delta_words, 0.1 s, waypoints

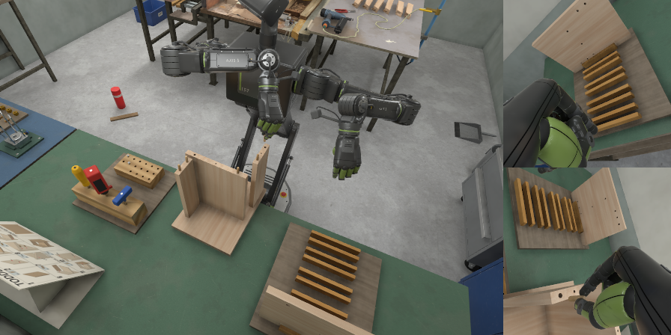R 81 635 668, -24 96 -10, 36 -1 -93, 0, tips 16 38 124, 16 56 125, 6 45 63, -10 43 56, -22 42 51. L 307 689 551, 10 100 -2, 17 0 99, 0, tips 21 -44 81, 18 -47 124, 6 -43 74, -9 -40 66, -22 -39 60. Base. Camera 1778, 4 77 64, 100 -6 0

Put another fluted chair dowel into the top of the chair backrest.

R right 8 down 11 near 2 ccw 1t501509497i501491497m500500500r500500500l500500500 L left 1t500500500i500500500m501500500r500500500l500500500 B500500500
